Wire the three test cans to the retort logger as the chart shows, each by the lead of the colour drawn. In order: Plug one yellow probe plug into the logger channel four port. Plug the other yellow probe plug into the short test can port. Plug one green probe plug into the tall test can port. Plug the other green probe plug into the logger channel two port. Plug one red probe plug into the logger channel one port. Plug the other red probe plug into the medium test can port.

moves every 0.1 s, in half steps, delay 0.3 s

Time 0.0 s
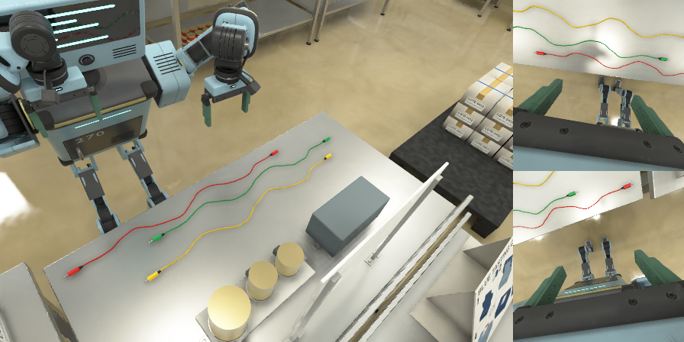C549 R405636394500600499419499442110e340614366 L493649426500600500418500442110e497615499

hold
B501502501
B505507503
B509514506
B513521508
B517526511
B520530513
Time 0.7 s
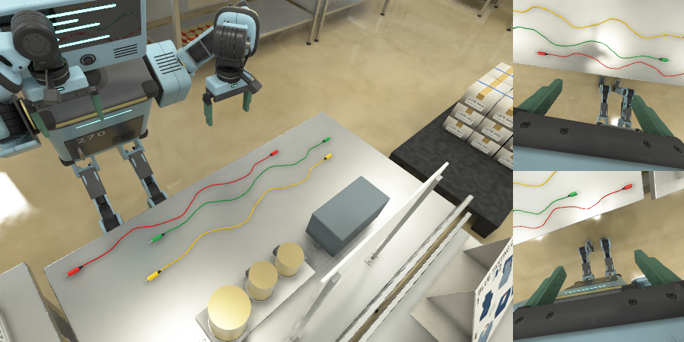C549 R407636394500600499419500441110e342614366 L495649427500600500419500442110e499615500

B521533514
B522534514
B522534514
B521532513
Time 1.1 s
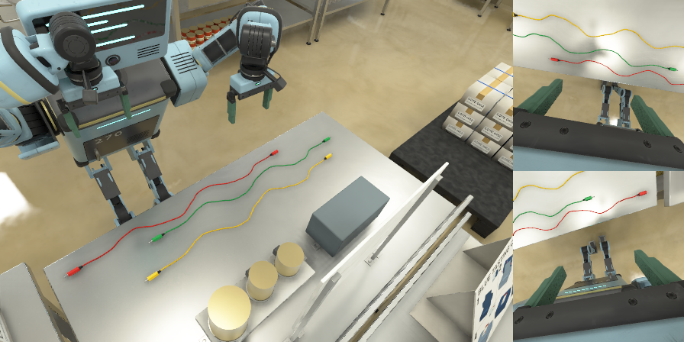C549 R424636396500600499421500439110e358614365 L511649432500600500421500439110e510615504

B518528512
B515524510
B511518508
B507511505
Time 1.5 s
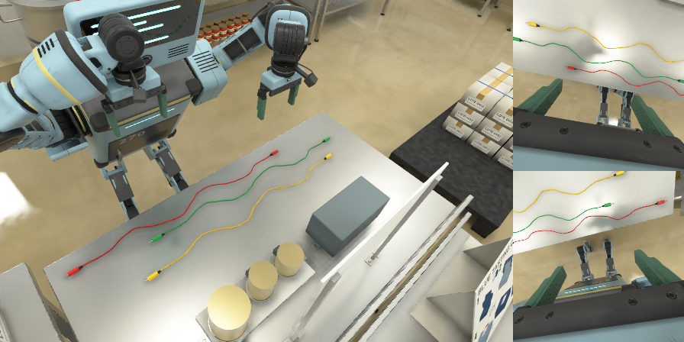C549 R445636399500600499424499436110e380614366 L530649438500600500423500436110e527615511

hold
hold
hold
hold
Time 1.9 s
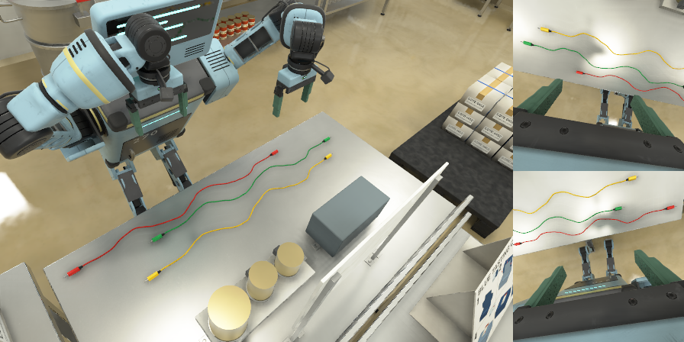C549 R455636402500600499425499434110e393614367 L539649442499600500424500434110e535615515

hold
hold
hold
hold
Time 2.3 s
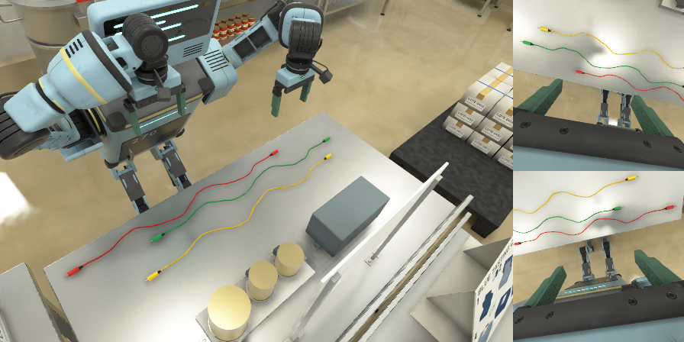C549 R454636401500600499425499434110e392614367 L538649442500600500424500435110e535615515

R499518480497510500495 L519514508498488496495
R497536461492522501488 L538530517499476492488
R496548446489530501500 L550540522499468489500
R493552441489534501494 L553544522500464487493
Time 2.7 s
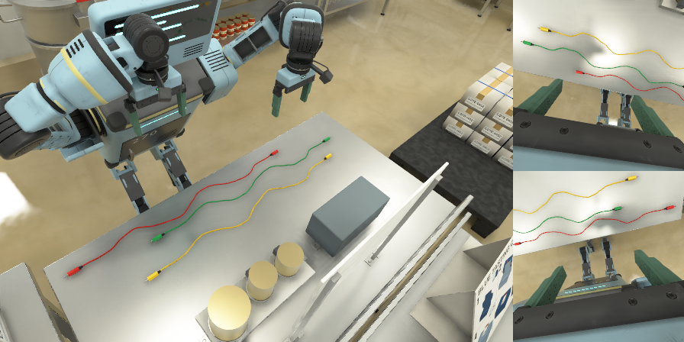C549 R454636401500600499424499435110e393614367 L539649442500600500425500434110e535615515

R493556438489536501500e473516482 L554544523500464487500
R494556437487536502493 L554542523498466487493
R493554438486536501500 L554542526498464487500
R492556438487536500493 L554544526499464486494
